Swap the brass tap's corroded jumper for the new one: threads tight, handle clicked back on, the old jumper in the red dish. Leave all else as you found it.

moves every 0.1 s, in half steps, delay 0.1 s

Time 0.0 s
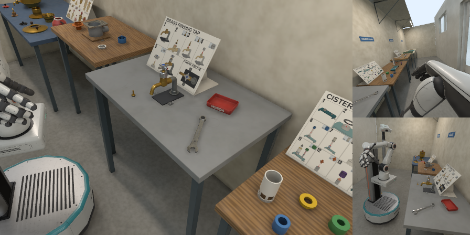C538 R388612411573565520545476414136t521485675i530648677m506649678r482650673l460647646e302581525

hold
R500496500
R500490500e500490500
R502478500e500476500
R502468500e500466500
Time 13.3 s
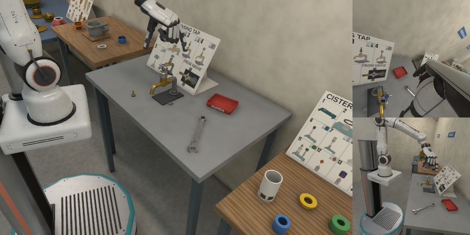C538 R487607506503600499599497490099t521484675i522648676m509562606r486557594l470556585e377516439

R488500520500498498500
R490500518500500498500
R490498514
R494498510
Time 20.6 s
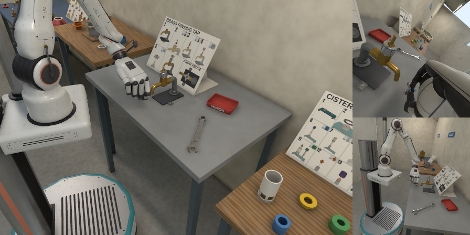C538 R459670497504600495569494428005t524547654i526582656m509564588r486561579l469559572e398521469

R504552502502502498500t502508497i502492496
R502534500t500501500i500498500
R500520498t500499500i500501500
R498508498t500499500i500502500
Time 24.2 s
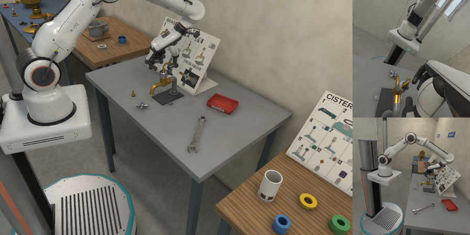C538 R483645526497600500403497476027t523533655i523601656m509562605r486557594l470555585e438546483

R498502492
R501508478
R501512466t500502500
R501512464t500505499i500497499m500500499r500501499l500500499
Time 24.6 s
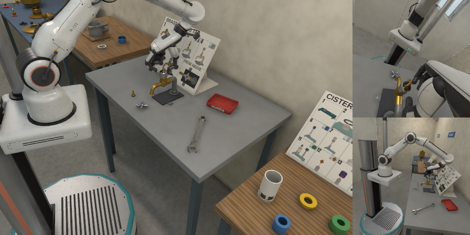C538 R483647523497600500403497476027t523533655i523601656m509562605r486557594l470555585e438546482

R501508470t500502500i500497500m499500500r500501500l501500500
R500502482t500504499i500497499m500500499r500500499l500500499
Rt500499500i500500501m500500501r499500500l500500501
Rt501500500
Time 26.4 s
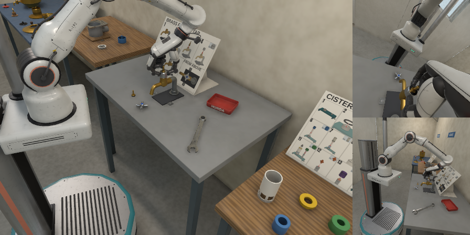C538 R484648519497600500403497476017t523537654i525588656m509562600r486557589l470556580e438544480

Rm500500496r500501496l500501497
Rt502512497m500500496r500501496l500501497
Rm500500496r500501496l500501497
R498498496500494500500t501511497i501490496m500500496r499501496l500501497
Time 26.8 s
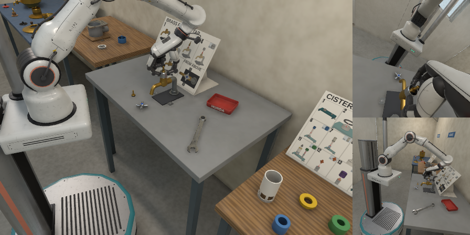C538 R484648519497600500403497475016t523537655i525588657m509562594r486558584l470558576e438544480

R498498496500476500500m500501497l500501497
R496498496500452500500t501510497i501491496m500501497r499502498l500501498
R498498494500426500500t500508498i501492497m500502498
R498498494498408498500t499509497r500502499
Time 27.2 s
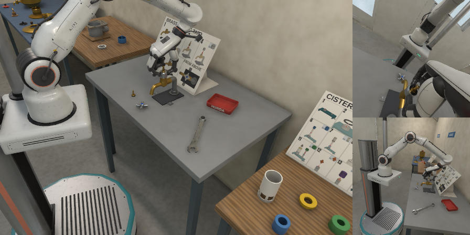C538 R484648518497600500413498451017t526537655i525588657m509563590r486559580l469559573e436545482

R498498496498400498500r500502499
R498498496498398500500
R500498494498400500500
R500498496498400498500
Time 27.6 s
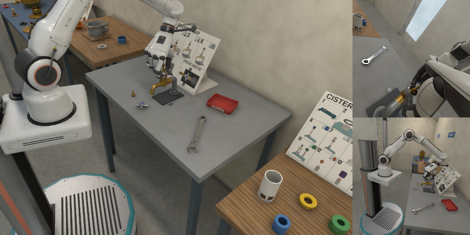C538 R484648517499600499468498405017t525537655i525588657m509564589r486561580l469559572e427540486

R500498496498398498500
R500496496498398498500
R502496496498400498500
R502496496500400498500
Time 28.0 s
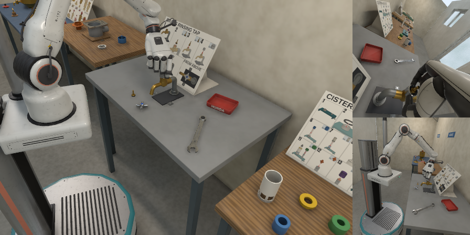C538 R485648517501600498542497409017t525537655i525588657m509564589r486561580l469559572e413530481

R502496496500398498500
R502498496502400498500
R502498498502402500500
R500498498502408500500t499507498i501495498
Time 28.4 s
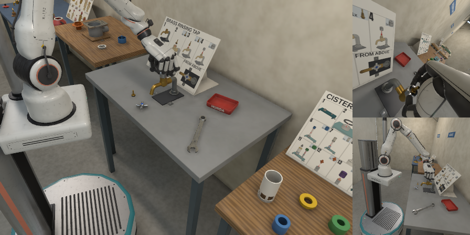C538 R486648517503600499593497463018t525537655i525587657m509564589r486561580l469559572e401521467

R500498498502426500500t500502499i500499499
R498498496502448500500t500499500i500501500
R498498496502472498500t500499500i500501500
Rt499498500i500502500
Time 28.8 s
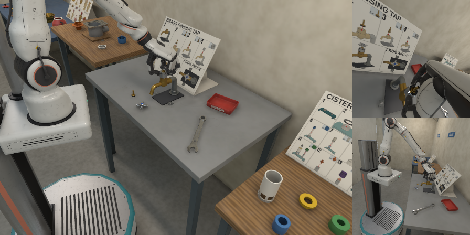C538 R486648518503600499599497512020t525536655i525589657m509564589r486561580l469559572e395518456

Rt499497500
R500498498t499495500i499508500m500499503r500499502l500499502
Rt499497500i498510499m500499508r500496505l500499504
Rt499501500i499507499m500499508r500497509l500498504
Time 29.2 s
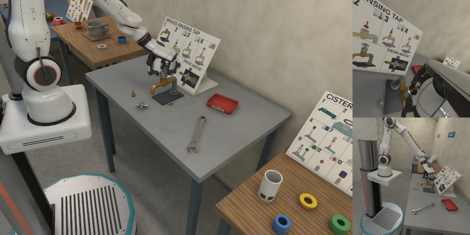C538 R486648518504600500599496513026t524531655i524595657m509563591r486560581l469558574e395517455

R500498498502502500500t500503500m500500509r500500506l501498508
R500498498502518500500m500499508r500500504
R498498498500538500500i500499500m500499506r500500503l501499506
R498500498500564500500m500499504r500500503
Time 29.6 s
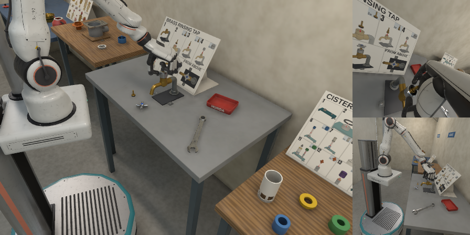C538 R486648517504600501600496504026t524534655i523599656m509562603r486558589l469556582e395517455

R498500496500582500500m500500502r500500503
R498500498498594502500r500500503
R496500498498600502500r500499502
R494502498498602502500
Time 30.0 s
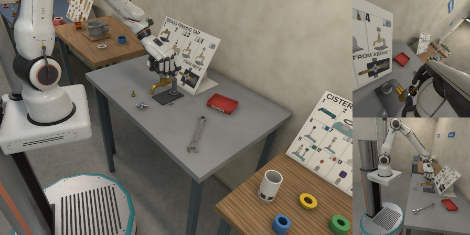C538 R486648517503600500583497444025t524533655i524599656m509562606r486558593l470556584e401520466

R494502498498600502500
R496502500498600502500t500501499
R496502500500602502500t500501500
R494502500500602502500
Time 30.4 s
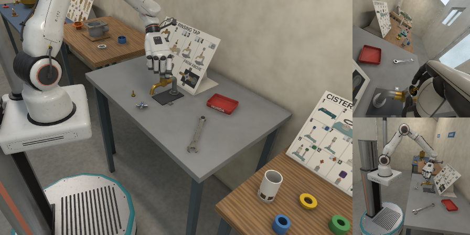C538 R485648517502600498523497403025t524534654i524599656m509562606r486557594l470556584e413530481

R494502500500602504500
R496502500502602504500
R498502500502600502500t500502500i500499500
R498500500502602502500t500506500i500495500
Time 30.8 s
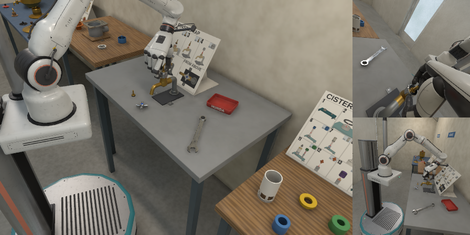C538 R484648518499600497449498414024t524534655i524599656m509562606r486557594l470556584e427540487

R498498502502600502500t500503500
R498498500502586502500t500499500i500495501
R498498498504564500500t500499499i500495500
R498498498504538500500i501495500
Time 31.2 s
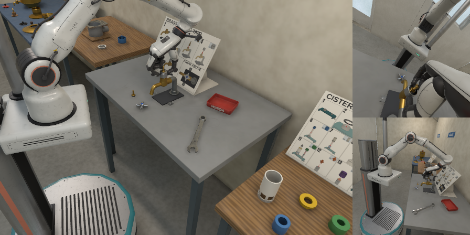C538 R484648519497600498406497465021t523535655i524593657m509562606r486557594l470556584e437545483

Ri501495500
R498498496502488500500i501495500
R498498496502464500500t501504500i500499499
R498498496502438500500t501507499i500497498m500500497r500500497l501500498
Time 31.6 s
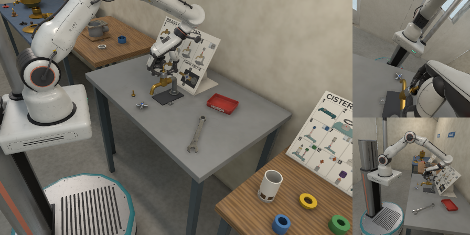C538 R484648518497600499405497468019t523535655i525589657m509562606r486557594l470556584e437544480

R500498496500416500500t501510498i501494497m500499495r500500496l501501496
R498498496498402500500i501493497r500500496
R498498494498400498500t500510497i501492497m500500495r500500496l501501496
R500498494498400498500m500500495r500500496l501501497
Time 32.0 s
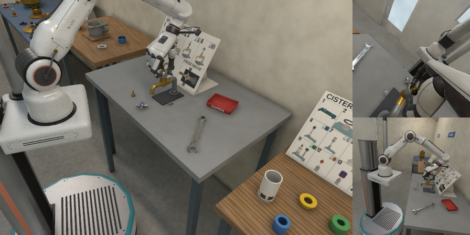C538 R484648518498600499443498418016t524537655i525588656m509561601r486557589l470556580e432543485

R500498494498400498500m500500496r500501496l500501497
R500496494498398498500m500500496r500501496l500501497
R502496494498400498500m500500496r500501496l500501497
R502496496498400498500m500500496r499501496l500501497
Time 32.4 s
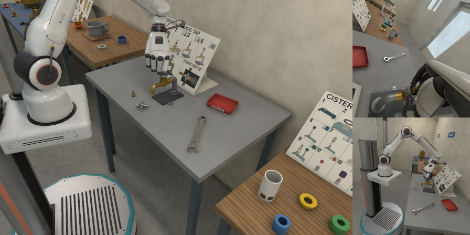C538 R485648517500600498514498401016t524537655i525588656m509561595r486558584l470558576e419534484

R502496496498400498500m500501496l500501497
R504496496500400498500r499502498
R504496496500398498500
R504498498502402498500m500502498r500502498
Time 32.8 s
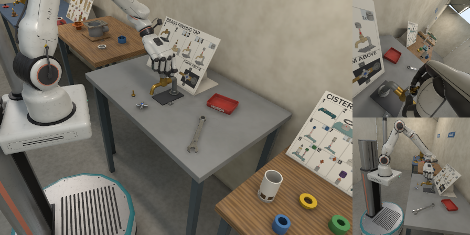C538 R485648517502600498578497438017t524537655i525588656m509562591r486559581l469559573e406524473

R502498498502404500500t500510497i501494497
R502498498502416500500t500505499i501497499m500501500r500501500
R502498498502436498500t500499500i500499500m500498501r500499501
R500498498502460498500i500501500
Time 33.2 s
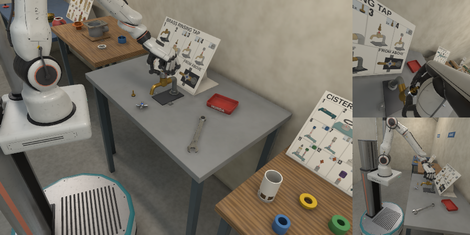C538 R486648518503600499600497499018t524536655i525588656m509564589r486561580l469559572e397518459

R500498496502484500500t499498500i499502500
Rt499498500i499502500
Rt499497500i499503500
Rt499496500i499509500m500500506r500499505l501497503
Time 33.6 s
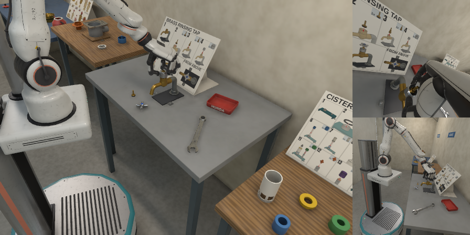C538 R486648518503600500599497511022t524533655i525590657m509562590r486559580l469559573e395517455

R500498498502506500500t500499500m500499509l501497508
R500498498502524500500t500502500m500501510r500499504
R498498498500544500500t500503500m500500508r500499507l500499503
R496500498500568500500m500500506r500499507l500500502
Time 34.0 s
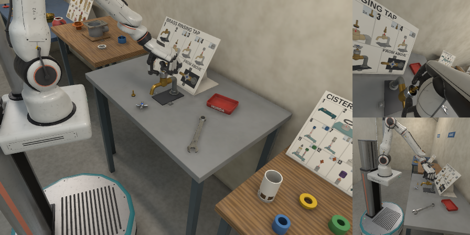C538 R486648517503600501600497499027t523532655i524599657m509562600r486558586l470556580e395518456

R498500498500588500500t500501500r500499506l500500502
R496500498498596500500l501500502
R494500498498598500500l501500503
R494500500498600502500t501501499r500500501
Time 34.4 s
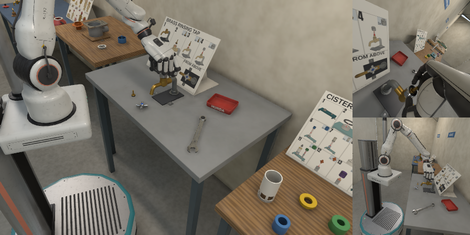C538 R486648517503600500579497439026t523533655i524599657m509561605r486557593l470556582e402521467

R496502500498602504500t501502499
R496502500498600504500t500501500l500500501
R496502500498598502500
R496500500500600502500
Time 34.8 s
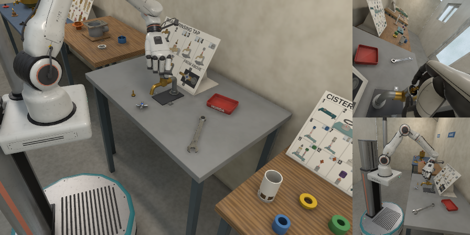C538 R485648517502600498515497401024t524534655i524599657m509561605r486557594l470556584e414530482

R496502500502600502500
R496500500502602502500
R498500500502600502500t500503500i500497500
R498500502502598502500t501506500i501495500
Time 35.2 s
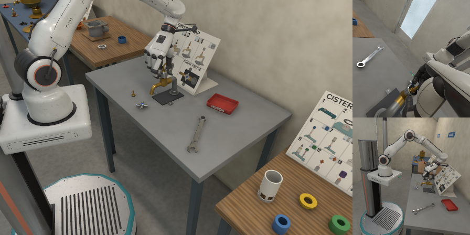C538 R484648518500600497443498418024t523534655i524599657m509561605r486557594l470556584e428541486

R498500500502596502500t501503500i501495500
R498498500504580502500t500499500i501495500
R500498498504556502500i500495500
R498496498504530500500i500495500
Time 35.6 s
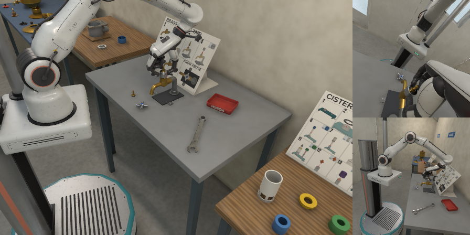C538 R484648519498600498405497468020t523536655i525592657m509561605r486557594l470556584e437545482

R498498496504508500500i500495500
R498498496502480500500t501504499i501498499
R500498496502456500500t501507498i501497498m500500498r500501497l501500498
R498498496500430500500t501510497i501494496m500500495r500500496l501501496
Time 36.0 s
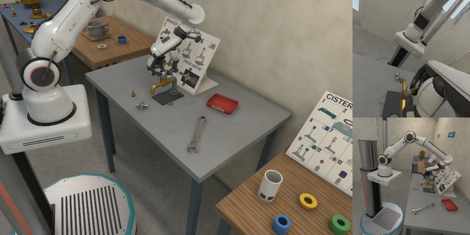C538 R484648518497600499406497466018t524536655i525589657m509561605r486557594l470556584e437544480

R498498496500410500500r500500496
R498498496498400500500t500509497i501493497m500500495r500500496l501501496
R498496494498398498500t500509498i501493498m500500496r500500496l501501497
R500496494498400498500m500500496r500500496l500501497
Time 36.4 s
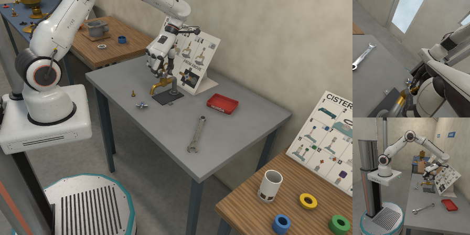C538 R484648518498600499447498415016t524538654i525588656m509562599r486557588l470557579e431542486

R500496494498400498500m500500496r499501496l500501497
R502496494498400498500m500500496r499501496l500501497
R502496496498400498500m500500496r500501496l500501497
R502496496498398498500t500509497m500501496r500501497l500501497
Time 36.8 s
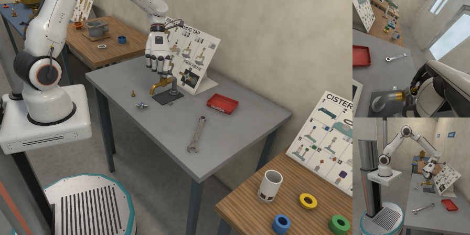C538 R485648517500600498519498402016t524537655i525588656m509562594r486558583l469558575e418533484

R504496496500398498500
R504498496500400498500m500502498r499502498l500501498
R504498498500400498500
R502498498500402500500
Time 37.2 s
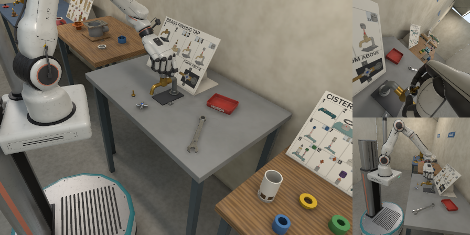C538 R486648517502600498581497441017t524537655i525588656m509563590r486559580l469560572e405523471

R502498498502406500500t500508498i501495498r500501499
R502498498502422498500t500503499i500498499r500501500
R500498498502440498500t500499500i500501500r500499500
R500498498502468500500i500501500
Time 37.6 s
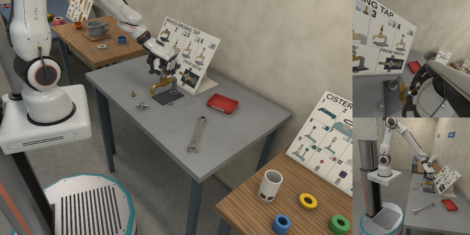C538 R486648518503600499600497502019t525536655i525588656m509564590r486560580l469560572e396518458

R500498496504490500500t499498500i500502500
Rt499498500i500502500
Rt499495500i499506500m500499502r500500502l500499502
Rt500497500i499509500m500499507r500499503l500500504
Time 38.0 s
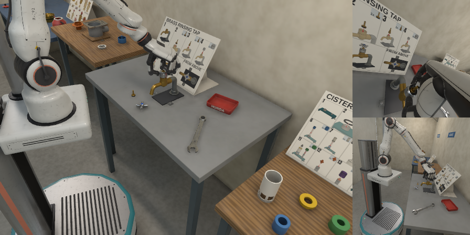C538 R486648518503600501599497511023t524533655i525591656m509564590r486559580l469560572e395517455

R500498498500508500500t500501500i499507500m500499508r500499508l500498505
R500498498500528500500m500500509r500499505l501497508
R500498498500554500500t500503500m500500508
R498498498498576500500m500499506r500500503l501500504
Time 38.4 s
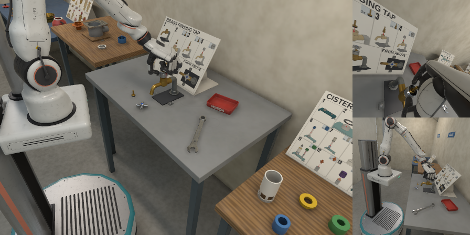C538 R486648517503600501600497496026t524533655i524599656m509562600r486558587l469557580e395518456

R496498498498590500500m500499504l501500502
R496500498498598500500r500500503l501500502
R494502498498600500500r500500503
R494502500498600502500t500502499r500500503l500499501
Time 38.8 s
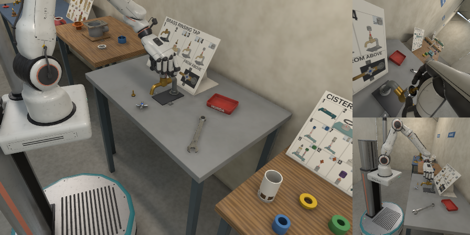C538 R486647517503600499575497434026t523533655i524599656m509561605r486557590l470556583e403522468

R496502500500600502500r500500503l500499501
R496502500500600504500t500501500
R496502500500600504500
R496500500500600502500
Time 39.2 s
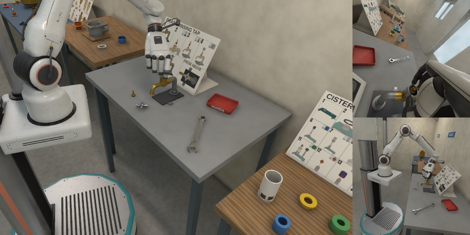C538 R484648517502600498510498400024t523535655i524599656m509561605r486557593l469555584e415531482

R496500500500600502500
R496500500502600502500
R498502500502600502500t501505500i501495500
R498500500502600502500
